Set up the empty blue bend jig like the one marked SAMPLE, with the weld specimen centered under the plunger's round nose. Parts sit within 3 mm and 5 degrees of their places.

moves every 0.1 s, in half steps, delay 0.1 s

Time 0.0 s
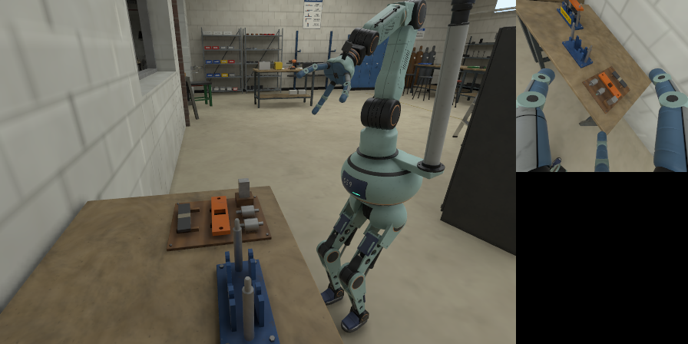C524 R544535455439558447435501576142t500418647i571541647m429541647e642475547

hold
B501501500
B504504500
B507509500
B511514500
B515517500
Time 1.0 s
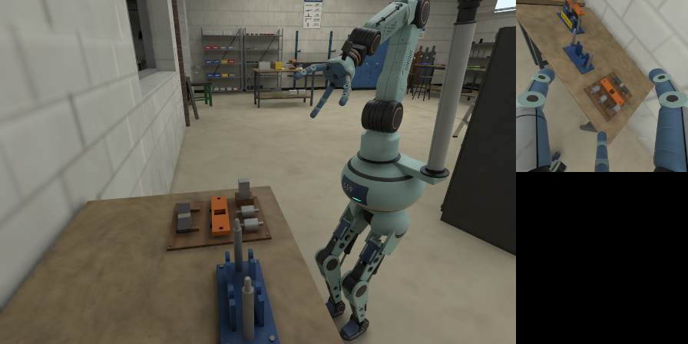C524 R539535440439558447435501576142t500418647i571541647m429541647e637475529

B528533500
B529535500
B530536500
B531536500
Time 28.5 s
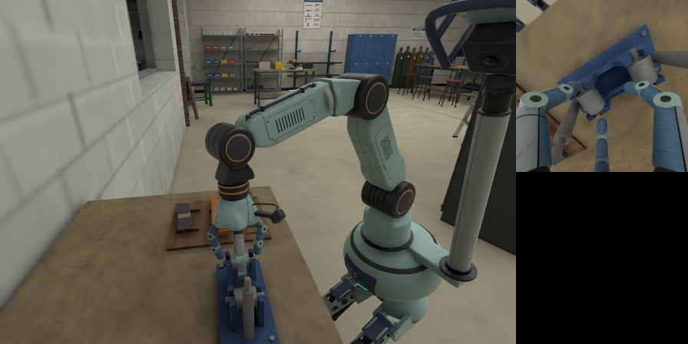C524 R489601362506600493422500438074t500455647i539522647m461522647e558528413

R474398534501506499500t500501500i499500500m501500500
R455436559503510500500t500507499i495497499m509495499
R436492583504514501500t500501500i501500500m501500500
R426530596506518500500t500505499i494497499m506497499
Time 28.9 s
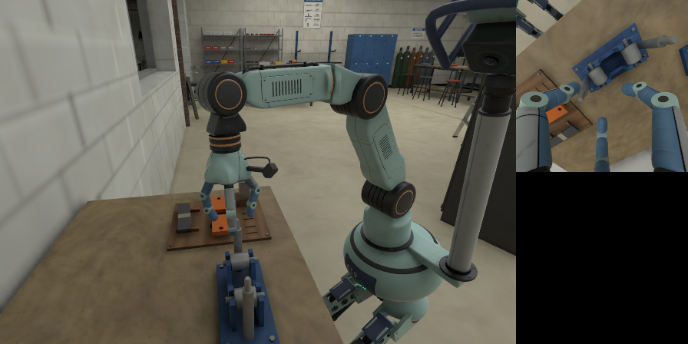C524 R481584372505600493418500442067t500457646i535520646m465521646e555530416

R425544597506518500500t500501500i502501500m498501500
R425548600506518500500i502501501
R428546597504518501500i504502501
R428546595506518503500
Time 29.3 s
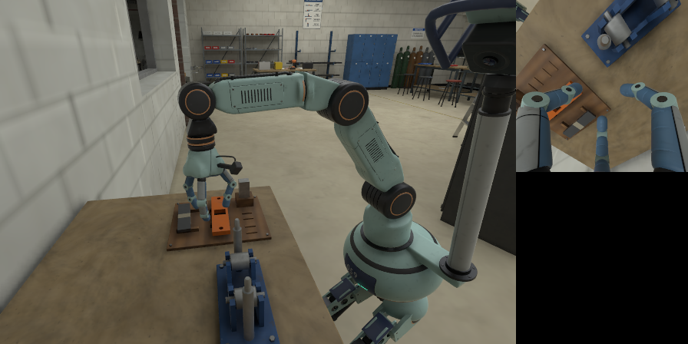C524 R465593393505600496411502454066t500459646i535520646m464521646e544535420

R425548597506518503500
R426546596506518503500
R426546596506518503500
R432546590506516503500
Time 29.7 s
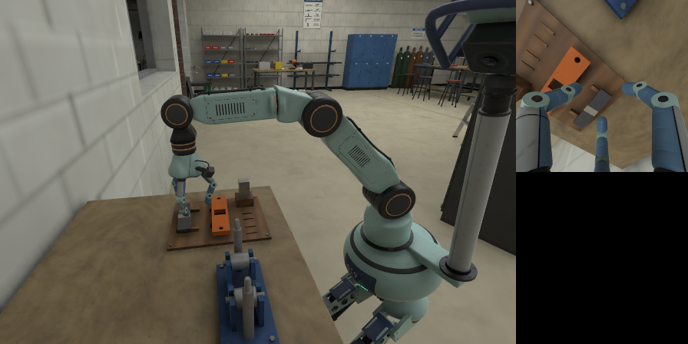C524 R449603415503600499406503467068t500458646i536521647m464521646e531547426

R439546581504514501500
R457544557504510501500
R479540527
R493528507501502501500
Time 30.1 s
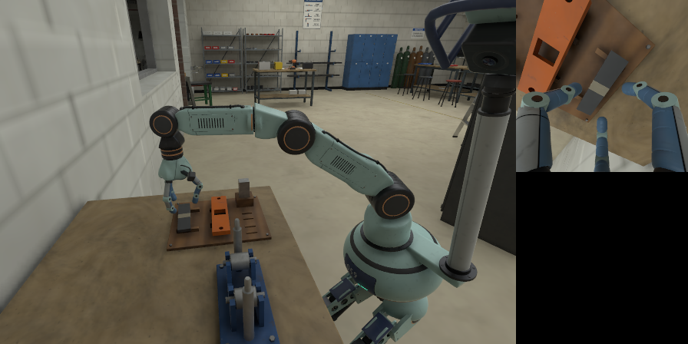C524 R437613430503600501403503476068t500458646i536521647m464521646e522557432

hold
hold
hold
R500504500
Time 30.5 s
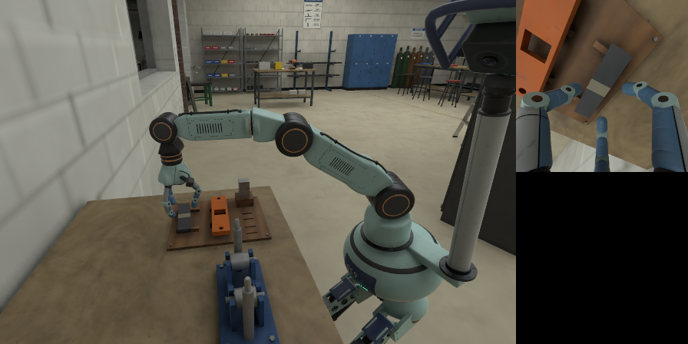C524 R437616430503600501403503476068t500458646i536521647m464521646e522557432

R500520500499500501500
R500536497
R500542497
R501536499
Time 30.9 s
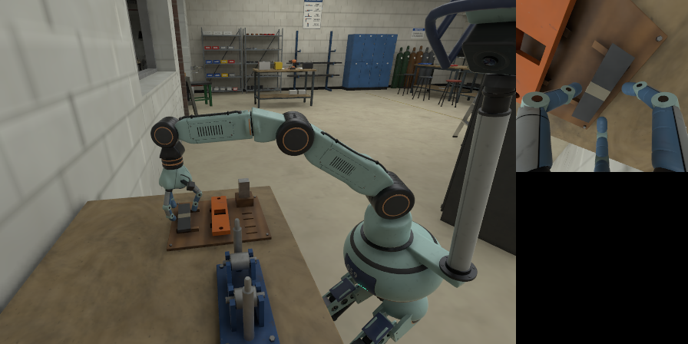C524 R437621430502600501403502476068t500458646i536521647m464521646e522557431

R500522500
R500506500
hold
Rt500505500i495497500m505497500
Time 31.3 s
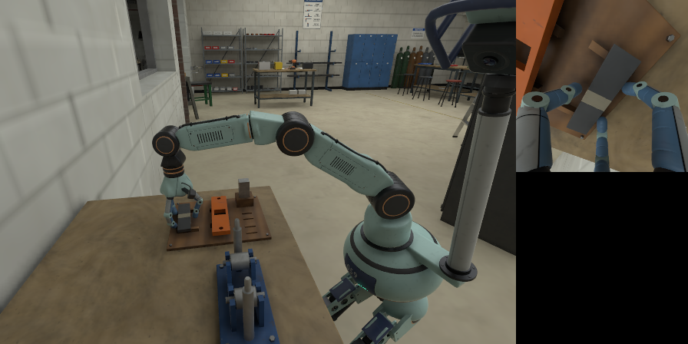C524 R437625430502600501403502476068t500458646i536521647m464521646e522557431

Rt500511500i490494500m510494500
Rt500511500i490494500m510494500
Rt500511500i490494500m510494500
Rt500501499i498498499m501499499
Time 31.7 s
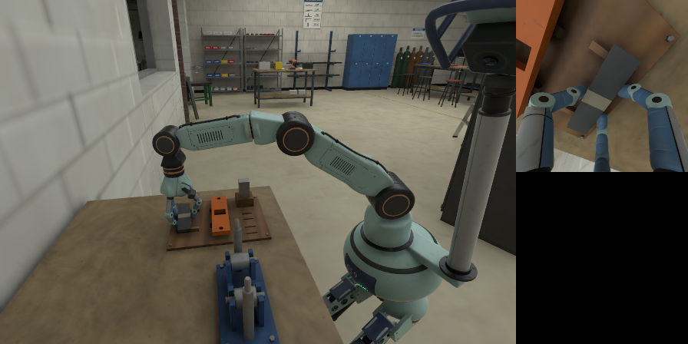C524 R437625430502600501403502476050t500466647i528517647m472517647e522557431

Rt500506497i493495496m505495497
Rt500511495i489491494m510492495
Rt500512496i489491495m510491496
Rt500515496i491490496m510491496
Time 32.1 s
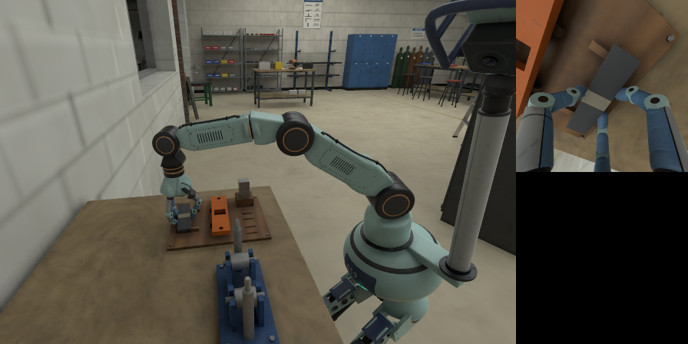C524 R437625430502600501403502476043t500466646i522516644m477516645e522557431

Ri494490497m507491497
Rm505491498
Rt500514496i496489497m504490497
hold
R500496500
R500480500i497488497m503489497
R503462497
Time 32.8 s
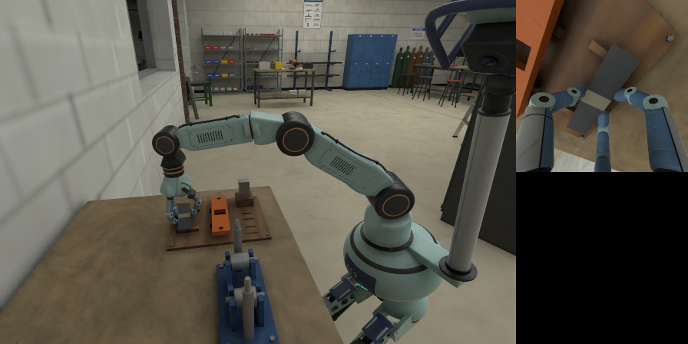C524 R437625430503600501403503476041t500466647i522514645m479515645e522557431

R517448477i497489498m502489498
R531440455500502500500
R543442435i498489498m501490498
R551450424500502500500
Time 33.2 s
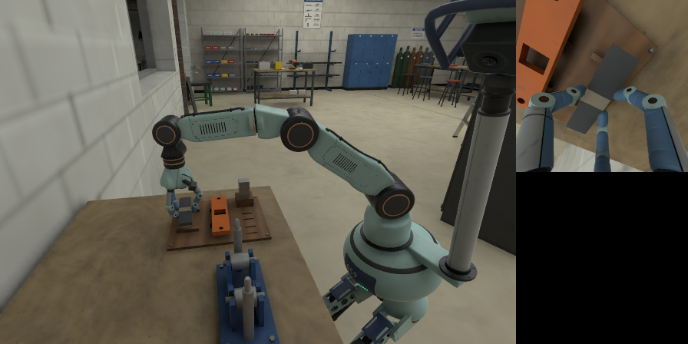C524 R441614423502600501403502477042t500465647i522514645m478514645e528549427

R555454419i490493495m509494496
R557454418499502499500
R555454419
R554454421500502497500i495492497m506492497
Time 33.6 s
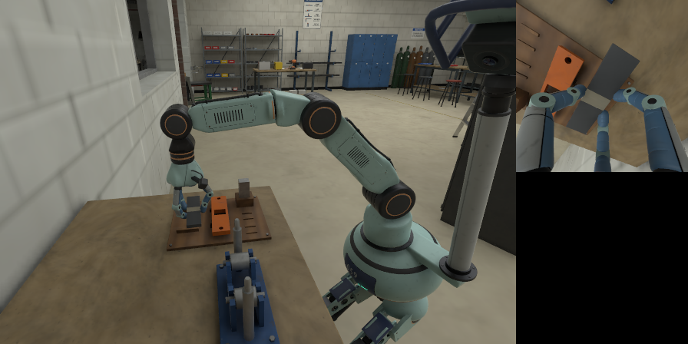C524 R453604406502600501402502478038t500466647i518515644m481515644e539540421

R552454419i497491497m503491497
R554454418500502500500
R554454421
R554454421499502499500
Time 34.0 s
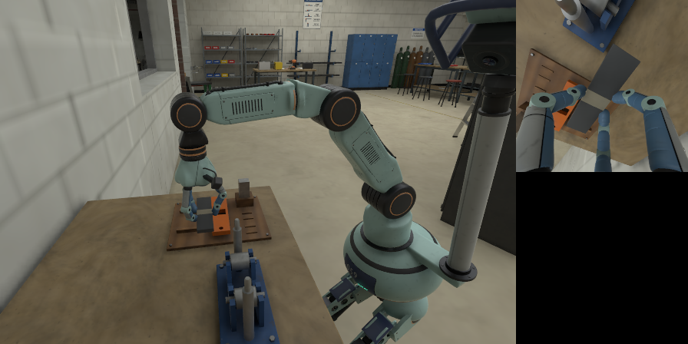C524 R465594388501600501402502480038t500466647i518515644m482515644e547535416

R552456419i498490497m502491497
R552456419499502499500
R555454419
R552460425499502499500
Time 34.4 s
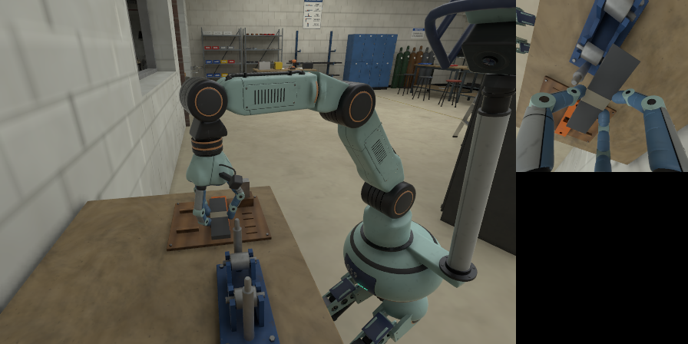C524 R477585370502600501402502481038t500466647i518514644m482514643e552533411

R548486429
R538514439499502499500i499490498m501490498
R523530463i494493497m505494497
R510532487
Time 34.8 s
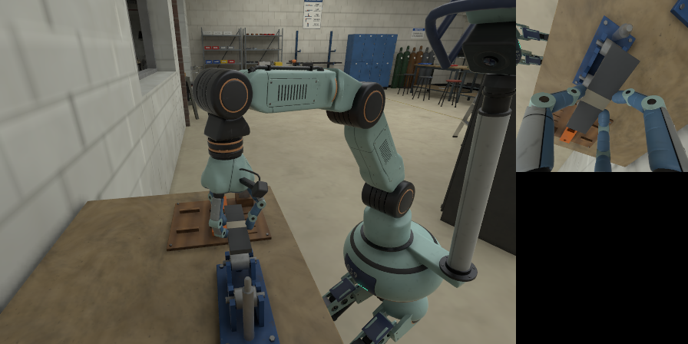C524 R487584356502600501402502483038t500465647i518514644m482514643e555533407

R501518499
R500504500
hold
Ri496491497m504492498
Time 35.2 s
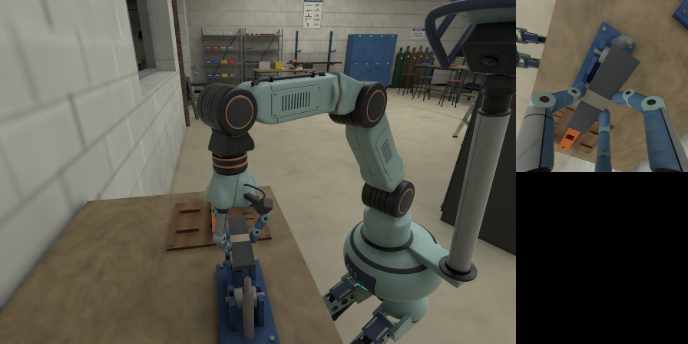C524 R487588355502600501402502483037t500466647i517515644m482515643e555532407

R501500501
R503514500
R503530500501498499500
R503544500
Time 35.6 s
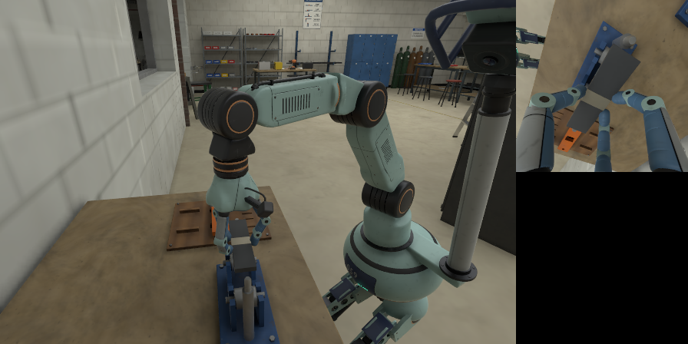C524 R488592355503600501402503482037t500466647i517515644m482515644e555532407

R501552499
R500550500
R500542500
R500532500
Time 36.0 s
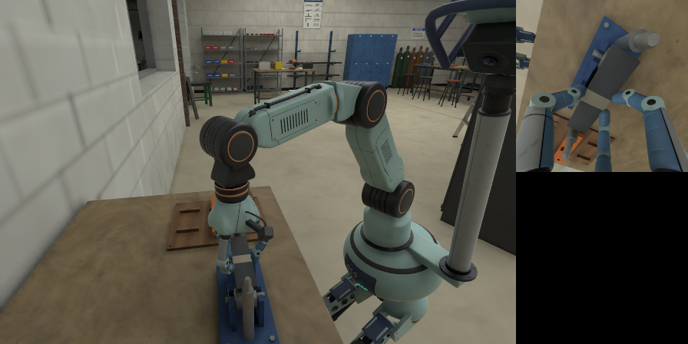C524 R488603355503600501402503482037t500466647i517515644m482515644e555532407

R501524501
R501512501
hold
hold
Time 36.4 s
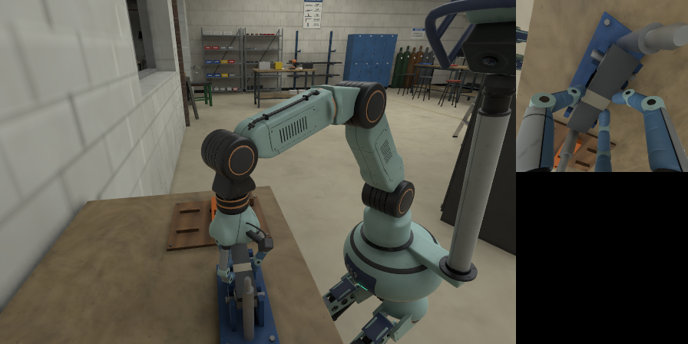C524 R488606355503600501402503482039t500464647i517516644m482516644e555533407

R500500500t500507498i498495499m502496499
Rt500501500i499500500m501500500
Rt500498500i502501500m498501500
Rt500496500i504502500m496502500
Rt500496500m495502500
hold
Rt500501500i502501500
Ri507501502m494501502
Ri508501502m493501502
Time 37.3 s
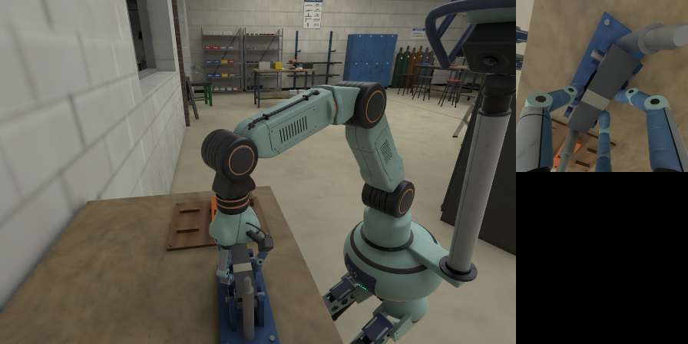C524 R488606355503600501402503482047t500462647i521518644m478518644e555533407

Ri508501502m493500502
Rm495500501
Ri503500501
Rt500501500
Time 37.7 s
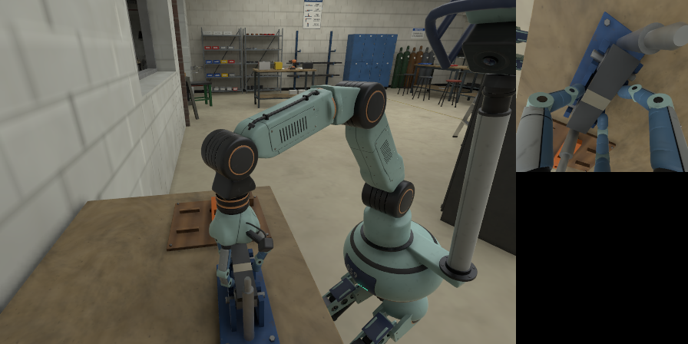C524 R488606355503600501402503482055t500463647i530518646m470518646e555533407

R500490500t500489499i511506500m489506500
R503468500t500486499i514507500m486508500
R503440503
R501414504t500494500
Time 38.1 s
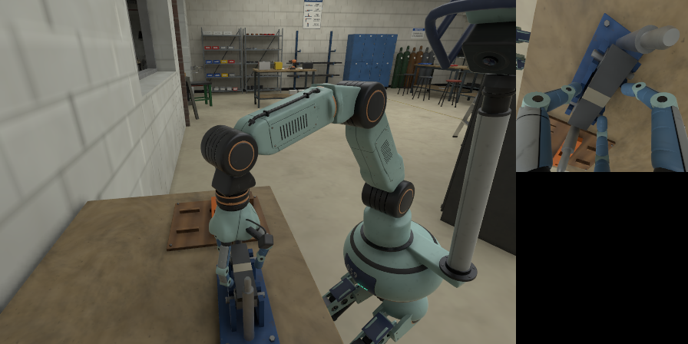C524 R488601355503600501402503482078t500452646i540523647m460523646e555532407

R491418528m497501500
R479442572i501501500
R469474605
R463498616
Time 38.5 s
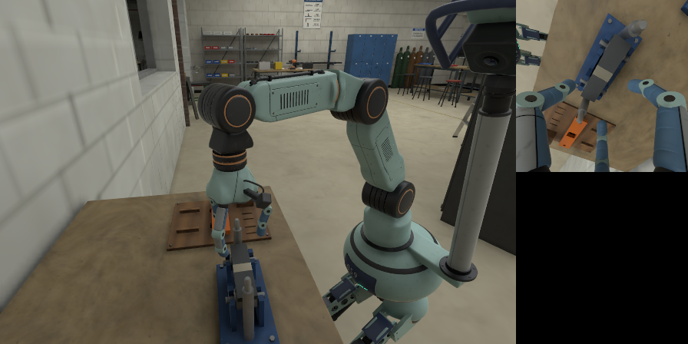C524 R485586366503600501402503482086t500449646i544525647m456525646e557529413

R462510620503502500500
R462512620
R462512623
R462512620501500499500
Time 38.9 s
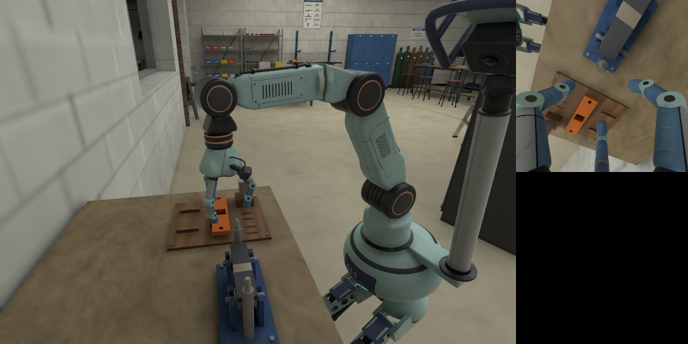C524 R476588392503600501402503483086t500448647i544525647m456525646e557527421

R463516619
R462520620
R466534613503502500500
R470560600
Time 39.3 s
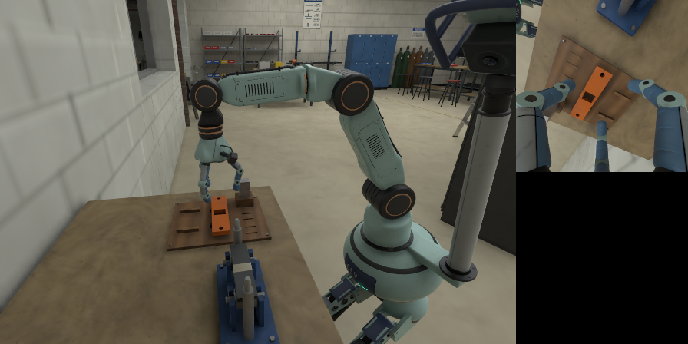C524 R468592419504600500402504483086t500449647i544526647m456525646e551529428

R477580576
R487592547
R494582523
R499558507
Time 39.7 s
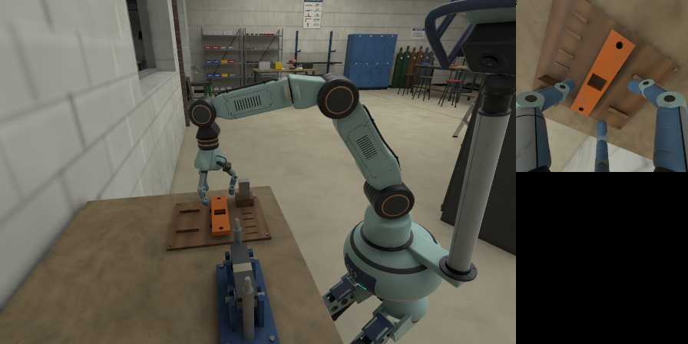C524 R464610433505600501401505484086t500449647i544526647m456525646e547532431

R501534501
R501514499
hold
hold
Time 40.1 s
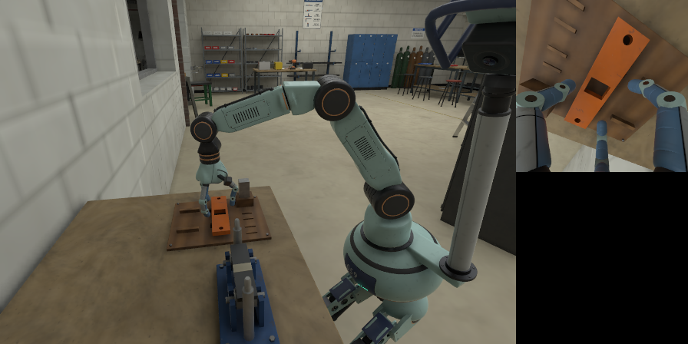C524 R464616434504600501401504484086t500449647i544526647m456525646e546533430

hold
R501518499499500499500
R503536500
R501542501
